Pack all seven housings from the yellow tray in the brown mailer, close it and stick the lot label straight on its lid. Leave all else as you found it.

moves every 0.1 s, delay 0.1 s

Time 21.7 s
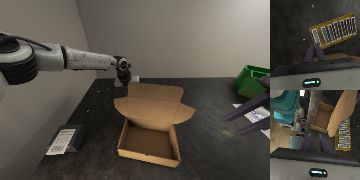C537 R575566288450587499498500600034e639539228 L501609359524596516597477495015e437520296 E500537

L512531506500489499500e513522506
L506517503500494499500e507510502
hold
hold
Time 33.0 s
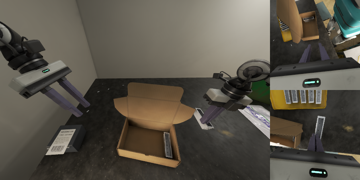C537 R581598303492600500599508489003e633527247 L453567304550586492483500402034e372531257 E500537

R469505451498504495500
R456506463499503496500
R446507476499503497500
R440507490500502498500e466470554
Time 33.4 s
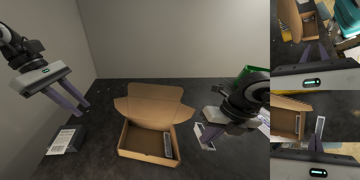C537 R564600290498600499599502485003e631525253 L453567304549586492483500402034e372531257 E500537

R438507501501502498500e455469560
R438506510502501499500e449475557
R440505514503501500500
R451504514
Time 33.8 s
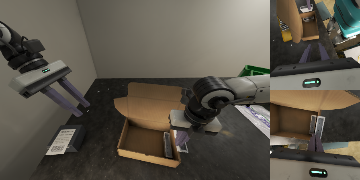C537 R539603293501600502599499483003e609514277 L453567304549587492483500401034e372531257 E500537

R464503512502500501500
R480501507501500501500
R493500502
hold
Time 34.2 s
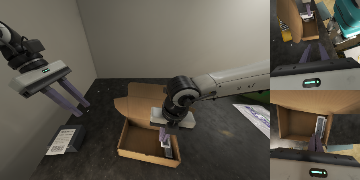C537 R529603296501600504598500483003e600513283 L453567304549587492483500402034e372531257 E500537

hold
R500513500
R499526500
R499535500
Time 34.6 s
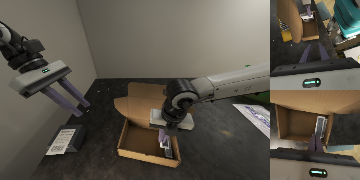C537 R529609296501600503598500483003e599516285 L453567304550586492483500401034e372531257 E500537

R500538500e494515510
R501533500
R502525500
R502519500
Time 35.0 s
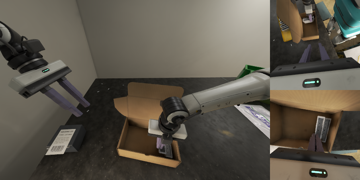C537 R530623296501600503598500483003e596522289 L453567304550586492483500401034e372531257 E500537

R502515500500500500512
R501508500
hold
hold
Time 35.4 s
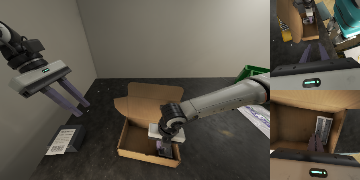C537 R530627296501600503599500483015e596525290 L453566304550586492483500401034e372531257 E500537

R500497499
R500483499
R501465500
R504449500501499500500e515471482
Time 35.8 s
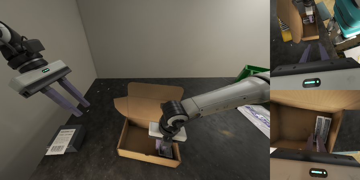C537 R530619296501600504598500483015e598521287 L453567304550586492483500402034e372531257 E500537

R509441498502499501500e519470475
R520440497503498501500e530476466
R530443498504496502500e540485457
R536446503505495502500
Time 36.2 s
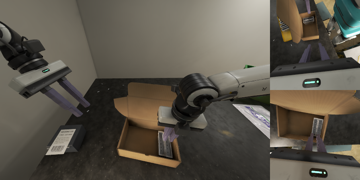C537 R538594295498600509599503486015e611510273 L453567304550586492483500402034e372531257 E500537

R538448510504496502500
R537451520503496502500
R536456531502496503500
R532466543501496503500
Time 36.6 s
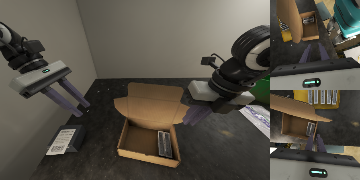C537 R554573303492599514599509493015e624513257 L453567304550586492483500401034e372531257 E500537

R526479553501496502500e497500505
R515496560501496502500e488497518
R505512563501497502500
R494527559500498502500
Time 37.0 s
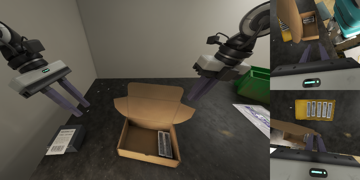C537 R561569328487598514599513499015e620514264 L453567304550586492483500401034e372531257 E500537

R486537554501498502500
R479544548502497502500
R474548542503498502500
R470551536503498502500
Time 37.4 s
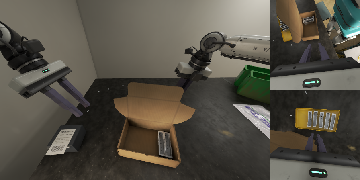C537 R553586348483598513599516503015e609520279 L453567304549587492483500401034e372531257 E500537

R468553531503498502500e473520527
R466554527503498502500
R466552523503498502500
R471544518503499502500
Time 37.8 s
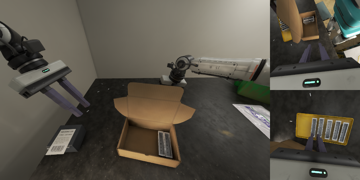C537 R539608360480597515598519506015e597530290 L453567304549587492483500401034e372531257 E500537

R479532512503500502500
R489518506502500501500
hold
R499501501
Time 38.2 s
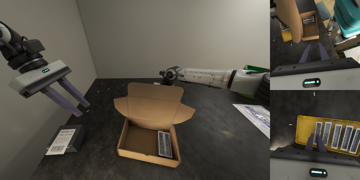C537 R533617363478596518598521507015e592535293 L453567304550586492483500402034e372531257 E500537

hold
R500502500
R499511500501500501500
R499521501501501502500
R498523501501501502500
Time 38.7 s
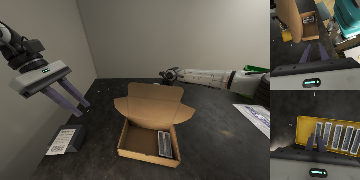C537 R533620363478596518597521507015e592537294 L453567304550586492483500401034e372531257 E500537

R497519501501500501485
R497511500
hold
hold
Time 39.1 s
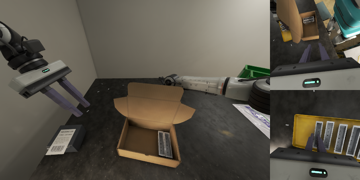C537 R532627363476595519597523507015e592540294 L453567304550586492483500401034e372531257 E500537

hold
hold
R499502499
R499487499
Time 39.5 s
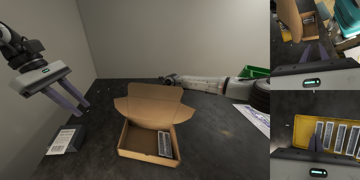C537 R532626364477595520597522507003e592539294 L453567304550586492483500401034e372531257 E500537

R501469498499500500500
R511450497
R520442493498501499500e515468488
R527441489497501498500
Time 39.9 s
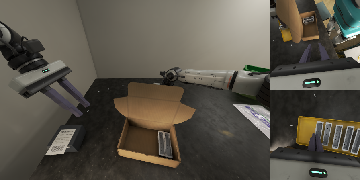C537 R535610363477595519597522507003e597530290 L453567304550586492483500401034e372531257 E500537

R531444485497501498500
R531445479497501498500
R530446474497501497500
R528448469497502497500
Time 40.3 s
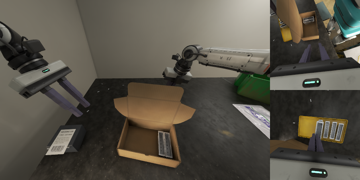C537 R549583354481597516598519504003e606519281 L453567304550586492483500402034e372531257 E500537

R526451464497502497500
R522455457497503496500
R518459451497503496500e518482470
R513465446497503496500e518486469
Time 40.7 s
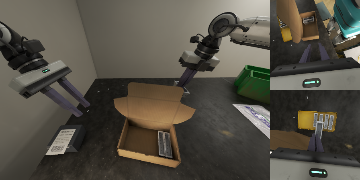C537 R558565339485598515599515500003e615511269 L453567304550586491483500402034e372531257 E500537

R508473441498504496500e517490470
R499486438498505495500e515494473
R489499438499505495500e510495479
R478516446499505495500e503495489
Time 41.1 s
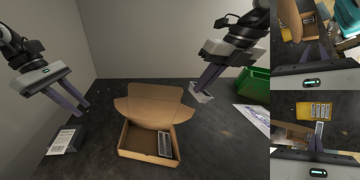C537 R559556310494599515599507493003e622508257 L453567304550586491483500402034e372531257 E500537

R469531456500505496500e494492502
R463543470501504497500e484491516
R460549483501503498500e475489527
R460552495501503498500
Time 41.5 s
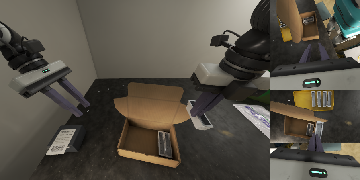C537 R547570297500599517599502487003e616504262 L453567304550586492483500401034e372531257 E500537

R460553503502502499500
R460554509502502500500
R462552513502501500500
R469543513502501500500
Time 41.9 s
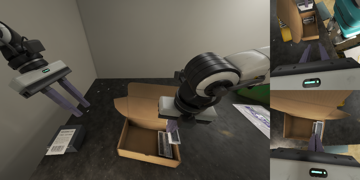C537 R530593299504598519599499483003e597504281 L453567304549587492483500401034e372531257 E500537

R477531509e471509521
R487517505501500501500
hold
hold
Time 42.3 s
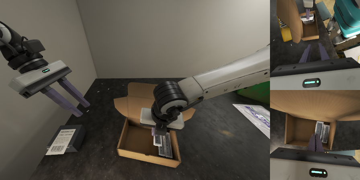C537 R522603302504598520599500483003e588507286 L453567304549587492483500402034e372531257 E500537

hold
R500513500
R500526500
R500535500
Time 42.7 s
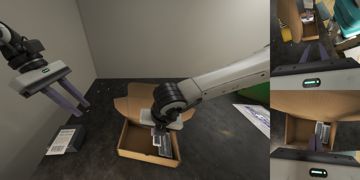C537 R522607302504598520599500483003e587510288 L453567304550586492483500401034e372531257 E500537

R501538500
R502533499e493516509
R503525499
R502519499
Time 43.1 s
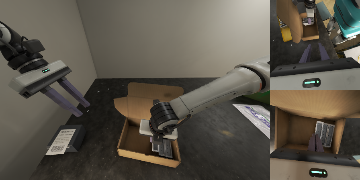C537 R523622302504598520599500483003e584517292 L453567304549586492483500401034e372531257 E500537

R501515500500500500512
R501508500
hold
hold
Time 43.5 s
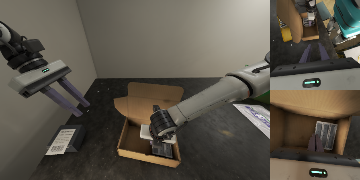C537 R523627302504598521599500483006e584520294 L453566304550586492483500401034e372531257 E500537

hold
hold
R500497500
R500483500
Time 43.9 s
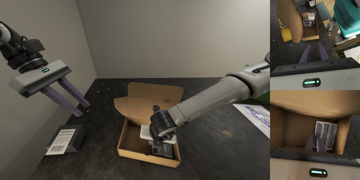C537 R524627302504598520599500483015e584520293 L453566304550586492483500401034e372531257 E500537

R501466500
R505451500e517470482
R512443499e525467474
R525444499499498500500e540475466
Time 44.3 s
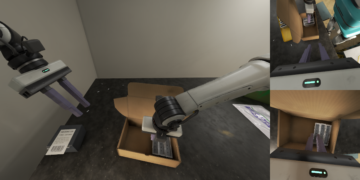C537 R526607302503598521599500483015e591508286 L453567304550586492483500402034e372531257 E500537

R537449499499497501500e551486459
R543451502499497501500
R544453505498497501500
R544454511497497500500
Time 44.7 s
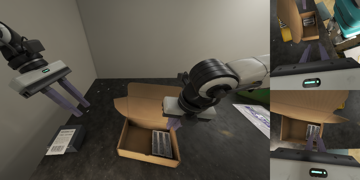C537 R543585303500598519599502488015e613506267 L453567304550586492483500402034e372531257 E500537

R543456519498497500500
R540462531498496501500
R535471542498496501500
R524488553498496501500e491499513
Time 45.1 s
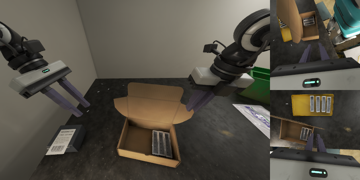C537 R560569315497599516600505494015e622510259 L453567304550586492483500401034e372531257 E500537

R511505560499496500500
R499521560501497500500
R491534556502497500500
R486542550503497500500
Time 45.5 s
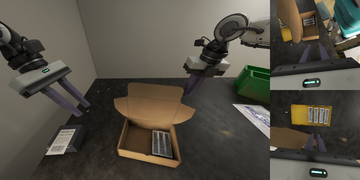C537 R561575340494599515600506499015e613511272 L453567304549587492483500401034e372531257 E500537

R481547545504497500500
R478551540505497500500e475518529
R477554536505498500500e474520527
R476556531505498500500
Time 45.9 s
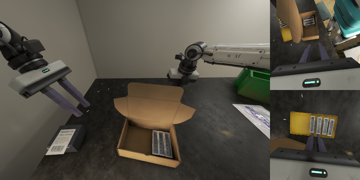C537 R552596357493598519600506503015e601519285 L453567304549587492483500401034e372531257 E500537

R477555527506497499500
R480546521505498500500
R485534514504499500500
R491519507503499500500
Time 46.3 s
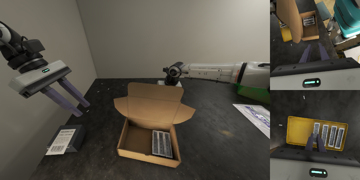C537 R544615366493597524600505507015e592529292 L453567304549587492483500401034e372531257 E500537

R497507502
hold
hold
R499512500
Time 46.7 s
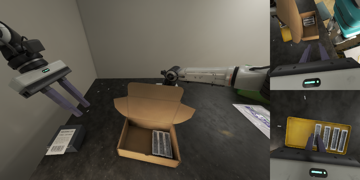C537 R543617367493596526600505507015e592530293 L453567304550586492483500402034e372531257 E500537

R499522500500501500500
R499524500
R499519500500500500485
R499511500
